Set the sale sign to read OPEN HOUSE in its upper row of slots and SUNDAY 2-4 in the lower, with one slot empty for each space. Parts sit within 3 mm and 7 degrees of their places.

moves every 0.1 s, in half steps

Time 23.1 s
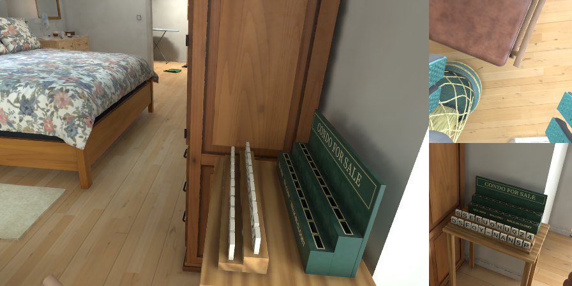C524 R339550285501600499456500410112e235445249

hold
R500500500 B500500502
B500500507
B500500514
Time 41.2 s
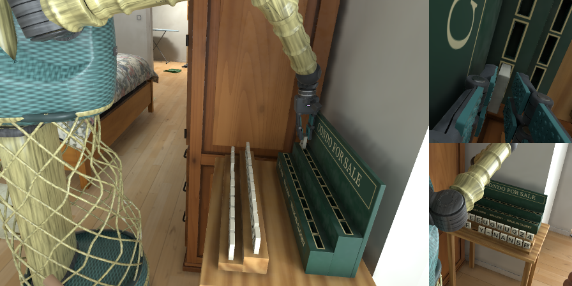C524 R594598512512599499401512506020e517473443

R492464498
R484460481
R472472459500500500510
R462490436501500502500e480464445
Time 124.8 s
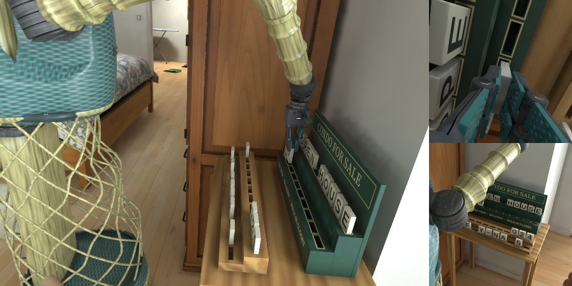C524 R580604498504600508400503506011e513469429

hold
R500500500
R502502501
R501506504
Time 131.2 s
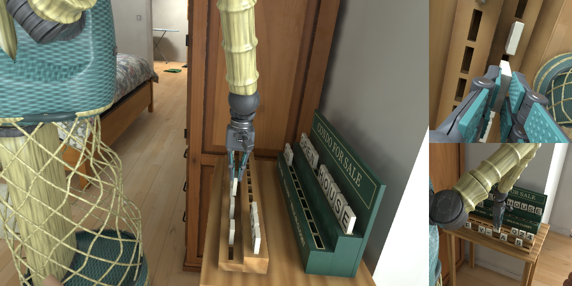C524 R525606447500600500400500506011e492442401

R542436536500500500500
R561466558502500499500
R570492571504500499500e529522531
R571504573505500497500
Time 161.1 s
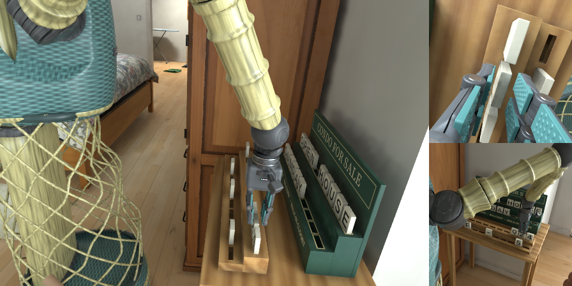C524 R536616405500600500400500506022e477460369

R498510501
R498500501
hold
R500500500500500500487
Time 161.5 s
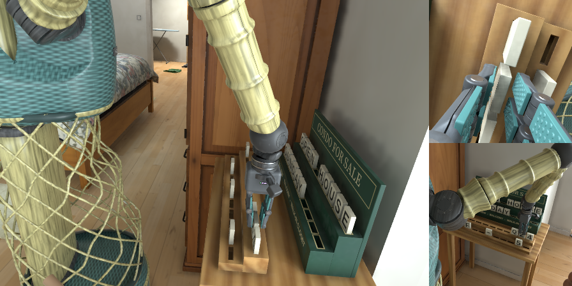C524 R536617405500600500400500506022e478460370

hold
hold
R499498502
R499496502
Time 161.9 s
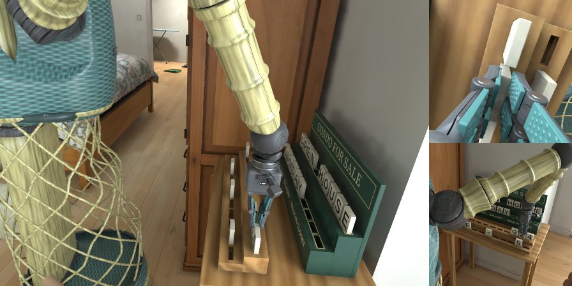C524 R536617404500600500400500506012e478461370

R499480502500500500497
R501460502500500500505e483476495
R508440502e475466493
R516428502e470466490
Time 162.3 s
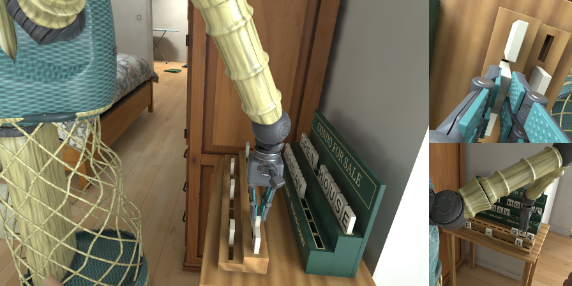C524 R537609404500600500400500506012e474456368

R534430511502500501500e479476494
R554442523504500499500
R571472538505500497500
R581500547507500496500
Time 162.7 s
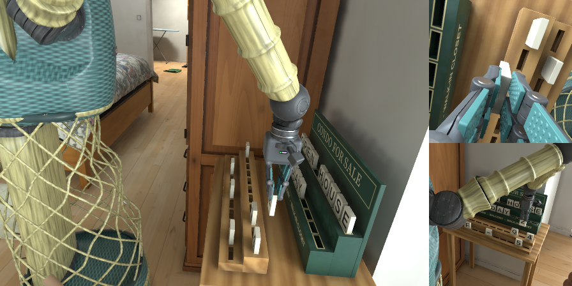C524 R548597409501600503400501506011e474454369

R586516542507500496500
R587520532508500494500e547544525
R578522519507500496500e543542524
R568522510e537540523
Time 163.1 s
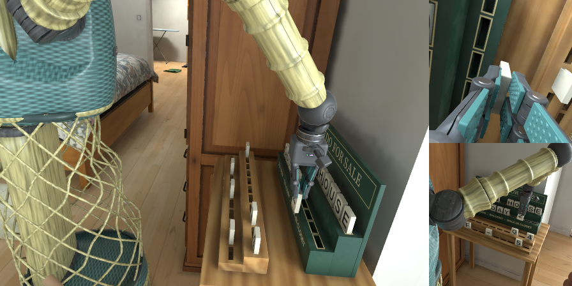C524 R566601416503600508400502506011e484463375

R552518506
R537512502
R518506501
hold
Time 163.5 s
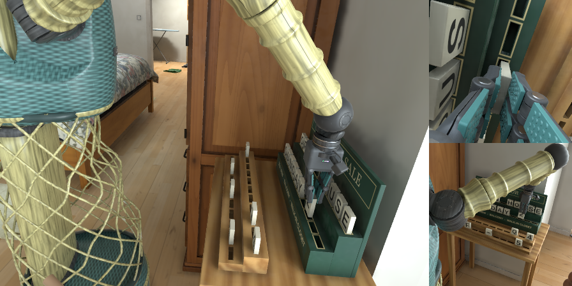C524 R575604417503600509400503506011e489469378

hold
hold
hold
R499504502
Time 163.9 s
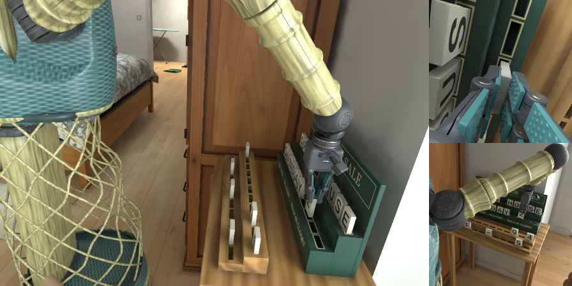C524 R575605417504600509400503506011e489469378

R501506504498500499500
R500508506
R499508504
R499506502
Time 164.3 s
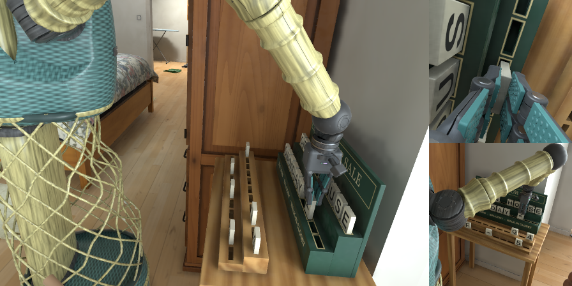C524 R575607417504600508400503506011e490469379

R499504498
R499504498
R499504502496500499500
R500504506492500500500
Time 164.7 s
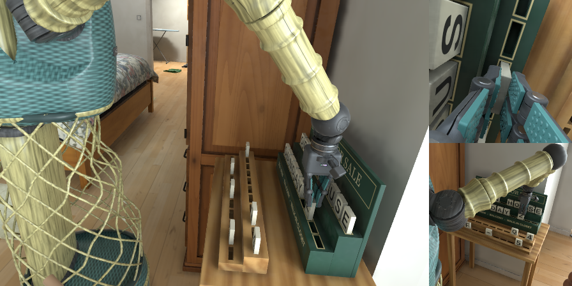C524 R575608417504600506400504506012e491470380

R500506508489500501500
R500508508492500500500
R500508506494500500500
R501506504496500501510
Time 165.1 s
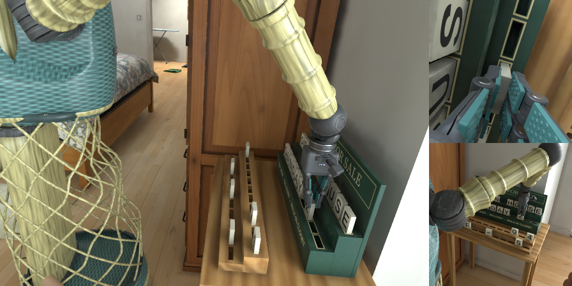C524 R575610419504600500400504506011e494468385

R499504502496500499508
R499504502498500499500
hold
hold
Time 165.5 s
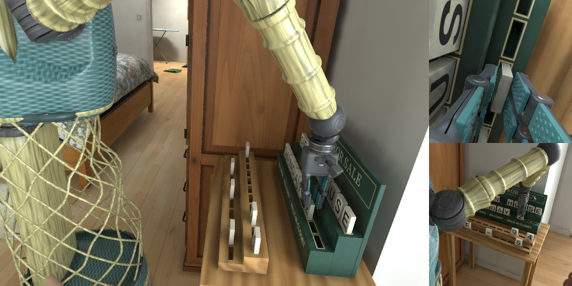C524 R575611419504600499400504506020e495468387

hold
hold
R498480501
R495462505
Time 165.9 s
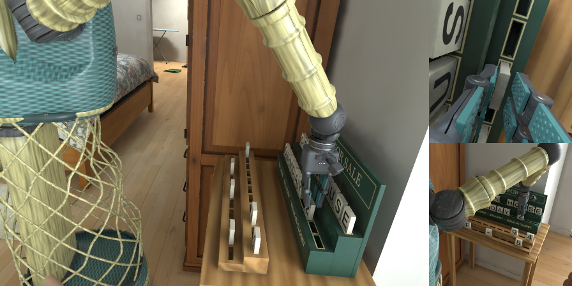C524 R575608419504600499400504506020e495467386

R479460517
R460472533500500500510e490460508
R442488553e496458522
R428502567501500502500e502462530
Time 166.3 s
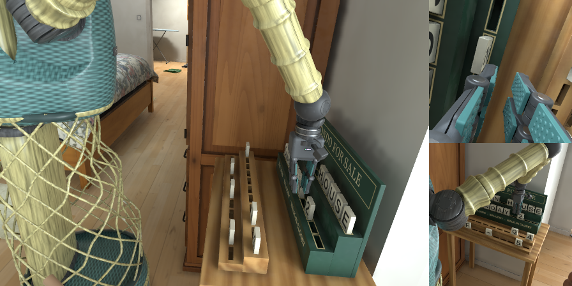C524 R565604428504600499400504505020e492458388

R420508574501500504500
R420508574
R418510573
R420508572501500504500
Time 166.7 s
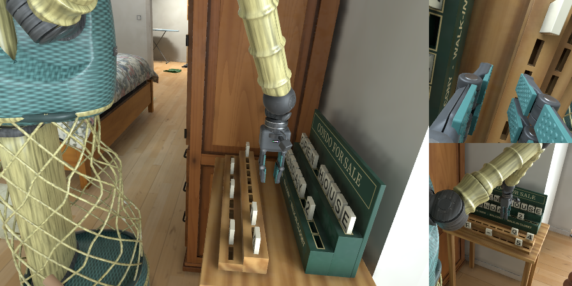C524 R547606444502600499400503505030e494450398

R420508572e516472562
R421512570e519470574
R427516557501500502500e518478571
R437520543e518488565
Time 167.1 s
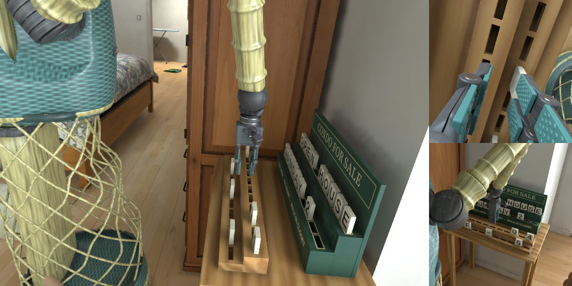C524 R531609457501600500400501505030e498444414

R450524524
R464524509
R483514502
hold
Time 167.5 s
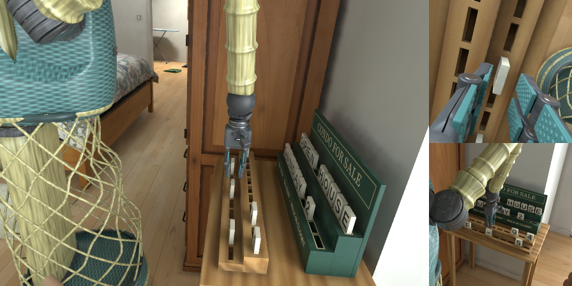C524 R524613459500600500400500505030e501443424

hold
R499532502
R499560502499500502492
R499552502
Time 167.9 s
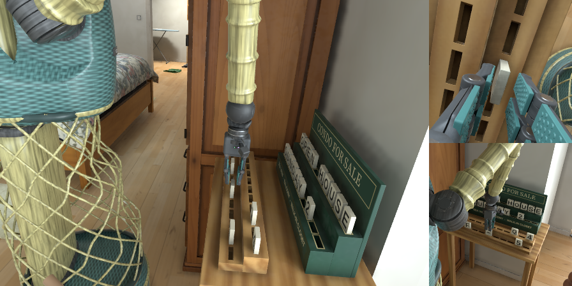C524 R524621460499600500400499505022e505449426

R500528500
R498510499
hold
hold
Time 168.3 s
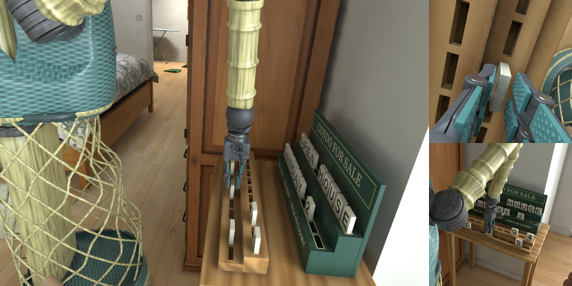C524 R524623460500600500400500505022e507452428

R500500500500500500487
R500500500
hold
hold
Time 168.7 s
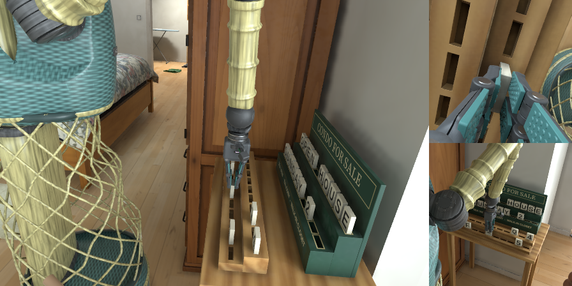C524 R524624459500600500400500505012e507452428

R499490502
R499472502500500500497e488474499
R500448500500500500504e476460481
R502430501e463452453
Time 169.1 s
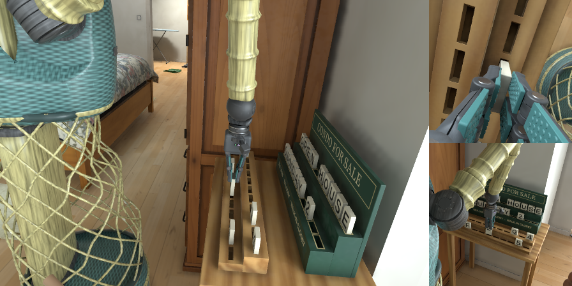C524 R524616460500600500400500505011e504447427

R509418498e453450435
R513410491500500500500e446452425
R522422471
R538450446502500499500
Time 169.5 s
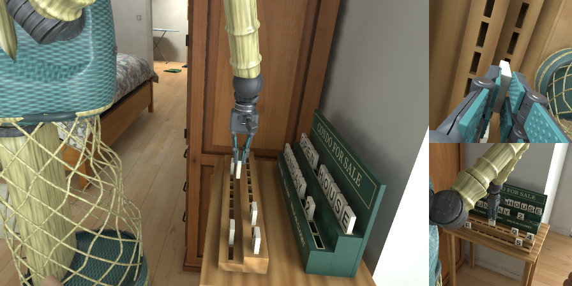C524 R528598455500600500400500505011e493436411

R548478424
R548498414502500499500
R548504414502502499500e470534419
R548504416503502497500e472534428
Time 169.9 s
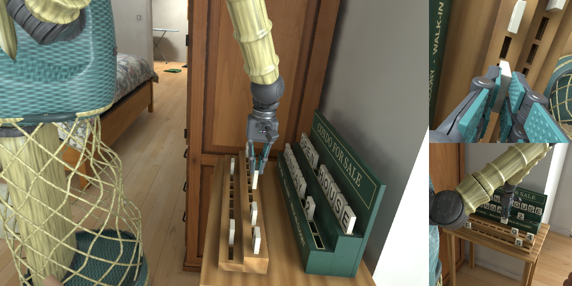C524 R539597436501600503400501506011e485443389

R548504416503500497500e473538432
R548506414503500497500e474540437
R550506414503500497500e474542443
R550506416503500497500e477542448
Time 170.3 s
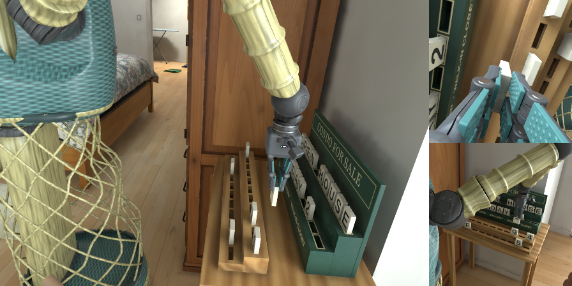C524 R550598417503600506400502506011e478452374

R555508426
R569512438502500499500
R575518454502500499500
R571522474
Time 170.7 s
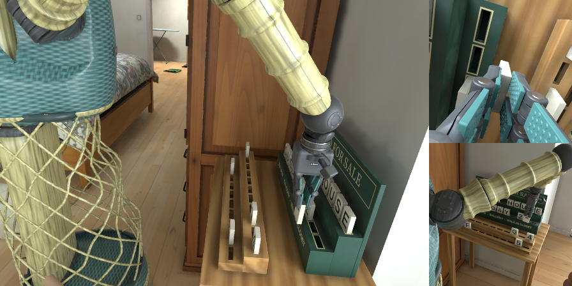C524 R565602404503600509400502506011e478464368

R561520490
R545512502e529520522
R528506505e518508517
R511502505e508502508
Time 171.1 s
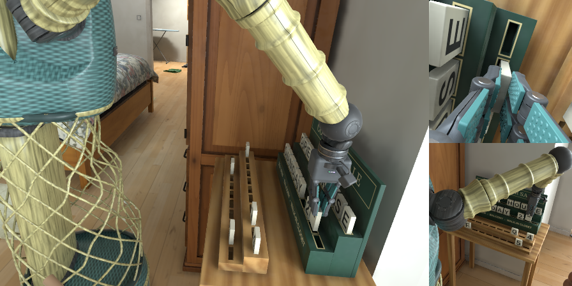C524 R574605403503600508400503506011e484470372

R501500502501500498500
hold
hold
hold
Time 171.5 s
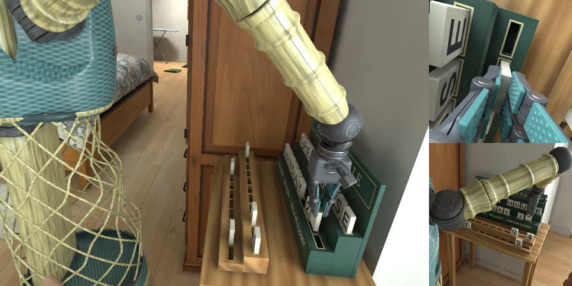C524 R574605403504600509400503506011e484470372

hold
R499496502
R499496502
hold
hold
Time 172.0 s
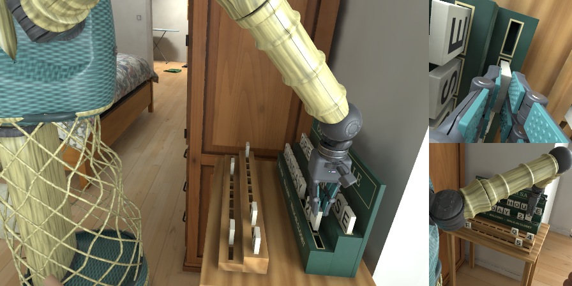C524 R574604403504600509400503506011e484470372

R499500504
R498506506
R500508506
R501508504
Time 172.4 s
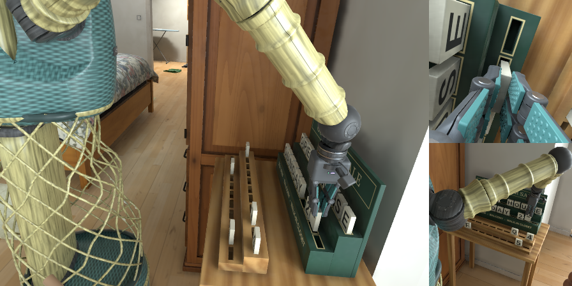C524 R574606404504600509400503506011e485470372

R499506502
R498506499
R499504498
R498504499496500499500
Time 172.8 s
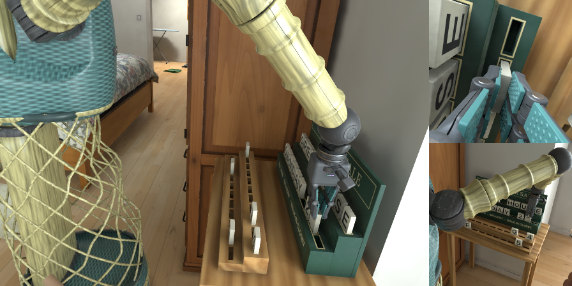C524 R574607404504600508400504506011e485471372

R499506504494500500500
R500506508492500500500
R500506508492500500500
R500506506492500500500
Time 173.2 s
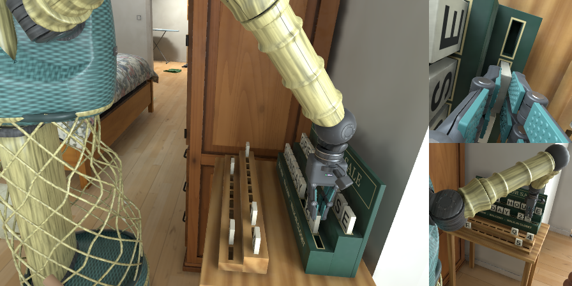C524 R574609405504600502400504506011e488469377

R500508506494500500500
R501506504496500501510
R501504502498500501508
R499502502500500500500
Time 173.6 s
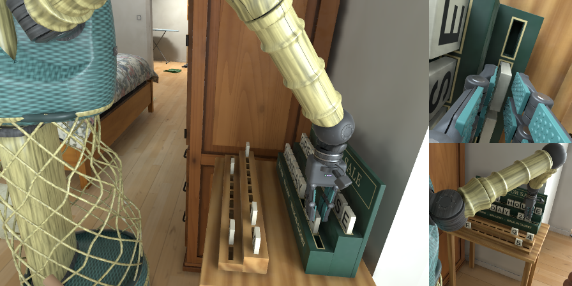C524 R575610406503600499400503506020e491469380

hold
hold
hold
hold
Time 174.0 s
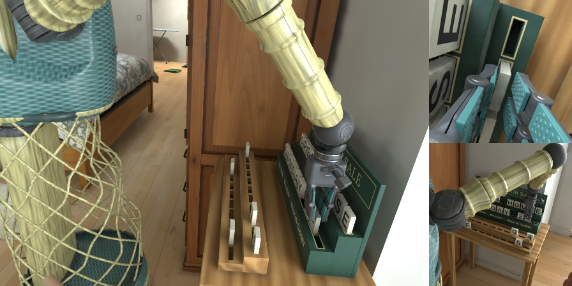C524 R575610406504600499400504506020e491469380

hold
R498500499
hold
R498500499
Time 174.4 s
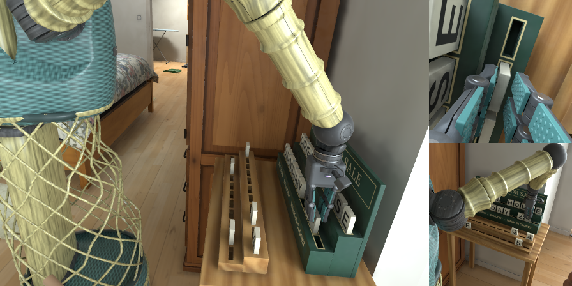C524 R574611405504600500400504506020e491469380

hold
hold
R499480502
R496462499
R475458491e475466485
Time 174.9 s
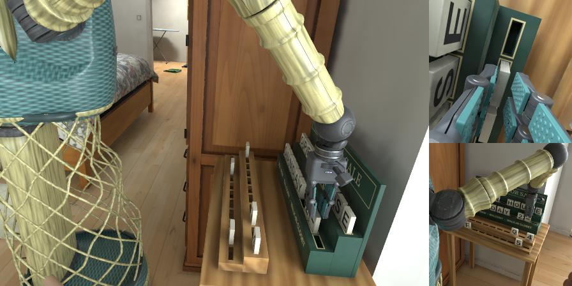C524 R574607405504600499400504506020e489467379

R453468481500500500510e463462475
R427484470501500502500e452468462
R409498461501500504500e446476454
R402504457500500506500
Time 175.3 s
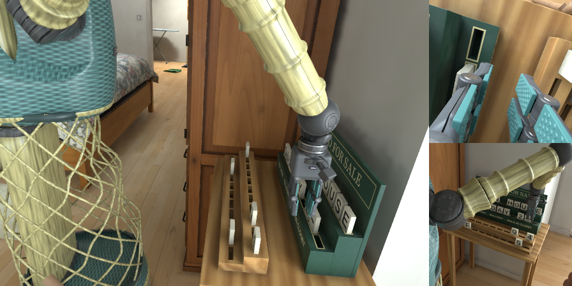C524 R559603399503600500400503506030e479459371

R403506461
R413512470499500504500
R425518478
R445522489e486496490
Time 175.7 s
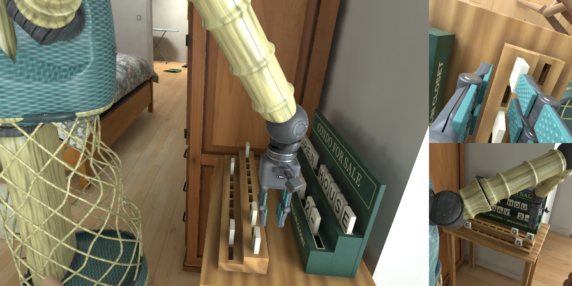C524 R540606391501600500400501506030e468457362

R466522497e500498500
R484514500
R493504502
hold
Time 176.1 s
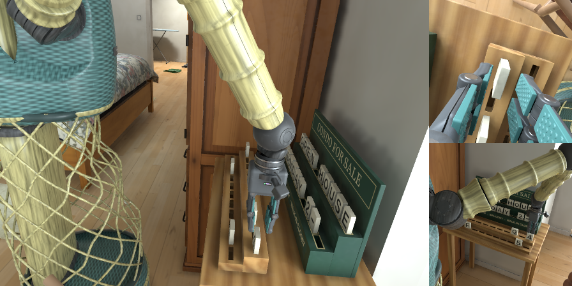C524 R535609391500600500400500506030e468457362

R499498502
R499502502
R499520502
R500538500500500500492
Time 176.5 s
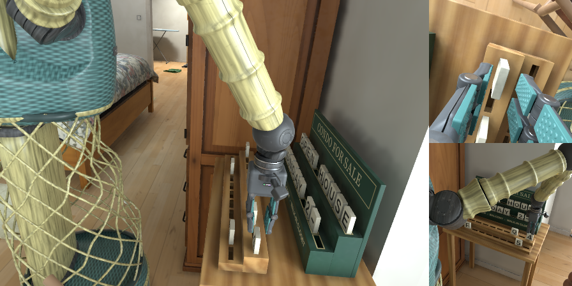C524 R535611391500600500400500506030e469458362

R500538500
R500526500
R499510502
hold
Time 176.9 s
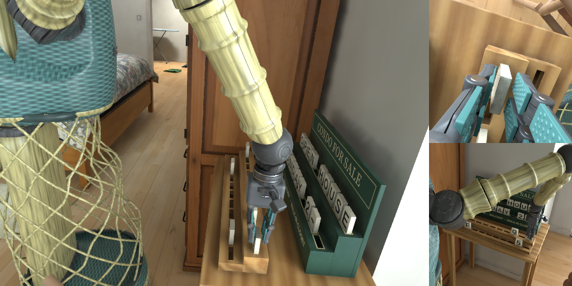C524 R535617391500600500400500506022e472462363

hold
R499500502500500500487
hold
hold
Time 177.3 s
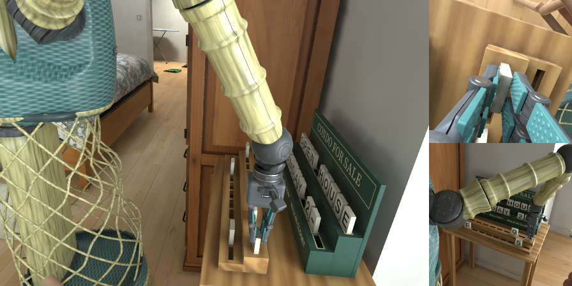C524 R535617391500600500400500506011e472462363

hold
R498488499
R500472500500500500497
R504454501500500500504e480472497
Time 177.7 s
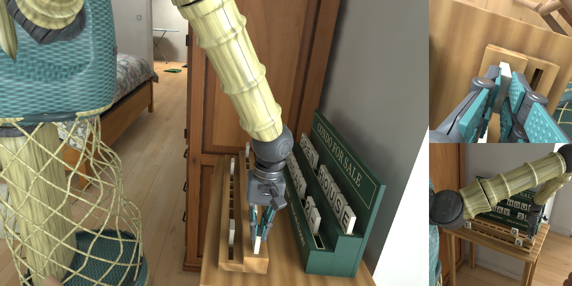C524 R535615391500600500400500506012e470460362

R508438500e476466498
R523430500500500500500e473472493
R541432501502500499500e479484492
R563452498504500499500
